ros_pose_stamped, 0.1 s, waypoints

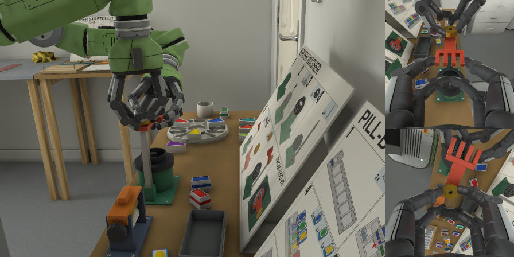R 431 -76 979, 0 0 -100, 95 32 0, 19, tips 17 -16 144, 18 19 145, -18 -8 131, -18 -13 143. L 430 19 946, -3 -87 -49, -100 4 -1, 43, tips 18 29 147, 18 -30 147, -18 -7 140, -18 6 140. Base. Camera 611 -721 1197, -13 93 -34, 99 12 -5
right_pose: {position: {x: 0.4312, y: -0.0759, z: 0.9786}, orientation: {x: 0.581, y: 0.814, z: 0.001, w: 0.001}}
right_gripper: {position: 0.0194}
right_thumb: {thumb_x: 0.0175, thumb_y: -0.0164, thumb_z: 0.1437}
right_index: {index_x: 0.0184, index_y: 0.0189, index_z: 0.1449}
right_middle: {middle_x: -0.0184, middle_y: -0.0077, middle_z: 0.1306}
right_ring: {ring_x: -0.0184, ring_y: -0.0132, ring_z: 0.1435}
left_pose: {position: {x: 0.4304, y: 0.0195, z: 0.9464}, orientation: {x: 0.599, y: -0.623, z: 0.351, w: 0.360}}
left_gripper: {position: 0.0428}
left_thumb: {thumb_x: 0.0183, thumb_y: 0.0288, thumb_z: 0.1468}
left_index: {index_x: 0.0184, index_y: -0.0300, index_z: 0.1466}
left_middle: {middle_x: -0.0184, middle_y: -0.0069, middle_z: 0.1403}
left_ring: {ring_x: -0.0184, ring_y: 0.0064, ring_z: 0.1404}
base: {forward: 0.0000, left: 0.0000, turn_left: 0.000}

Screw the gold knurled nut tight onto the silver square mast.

right_pose: {position: {x: 0.4300, y: -0.0762, z: 0.9781}, orientation: {x: 0.628, y: 0.778, z: 0.000, w: 0.000}}
right_gripper: {position: 0.0052}
right_thumb: {thumb_x: 0.0180, thumb_y: 0.0079, thumb_z: 0.1307}
right_index: {index_x: 0.0184, index_y: -0.0204, index_z: 0.1206}
right_middle: {middle_x: -0.0184, middle_y: -0.0126, middle_z: 0.1314}
right_ring: {ring_x: -0.0184, ring_y: 0.0158, ring_z: 0.1252}
left_pose: {position: {x: 0.4304, y: 0.0198, z: 0.9459}, orientation: {x: 0.601, y: -0.622, z: 0.352, w: 0.358}}
left_gripper: {position: 0.0286}
left_thumb: {thumb_x: 0.0182, thumb_y: 0.0079, thumb_z: 0.1405}
left_index: {index_x: 0.0204, index_y: -0.0017, index_z: 0.1366}
left_middle: {middle_x: -0.0184, middle_y: -0.0043, middle_z: 0.1393}
left_ring: {ring_x: -0.0184, ring_y: 0.0038, ring_z: 0.1394}
base: {forward: -0.0007, left: 0.0000, turn_left: 0.000}
